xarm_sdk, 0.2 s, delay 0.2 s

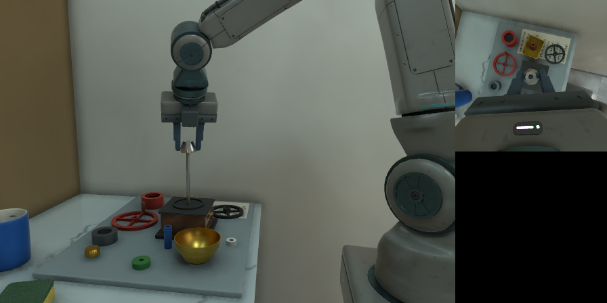R 509 -134 216, 21 -46 -87, -91 -41 0, 34. Camera 258 504 316, 24 -96 -17, -97 -25 1
arm.set_servo_cartesian([509.4, -134.1, 216.4, -179.8, -30.1, -65.7])
arm.set_gripper_position(263)

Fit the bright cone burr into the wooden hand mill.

arm.set_servo_cartesian([509.3, -134.0, 185.9, -179.8, -30.1, -65.7])
arm.set_gripper_position(184)
